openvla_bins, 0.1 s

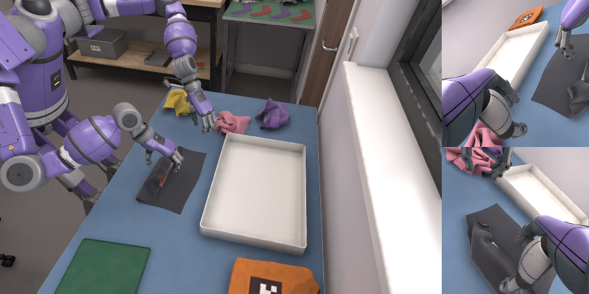R -196 53 947, -17 72 67, 98 9 16, 73, tips 15 3 124, 21 91 125, 4 91 125, -13 91 122. L -76 -77 1050, -3 72 70, -66 -54 52, 39, tips 14 -20 124, 21 -74 125, 4 -74 125, -13 -75 122. Base. Camera 762, 3 -72 -69

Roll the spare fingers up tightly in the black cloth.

129 127 127 128 121 118 202 128 128 128 128 129 128 128 129 128 128 128 128 128 128 128 128 128 128 105 128 128 128 128 128 128 128 128 128 128 128 128 128 128 128
